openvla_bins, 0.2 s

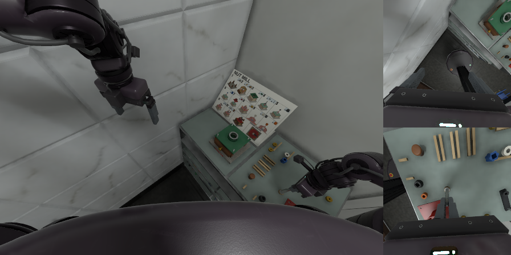R 448 266 580, 0 58 82, 85 -43 31, 7. L -164 -38 399, 0 58 81, 95 24 -17, 110. Base. Camera 744, 0 -58 -82

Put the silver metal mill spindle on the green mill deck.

128 122 121 128 128 128 0 128 128 128 128 128 128 255 128 128 128
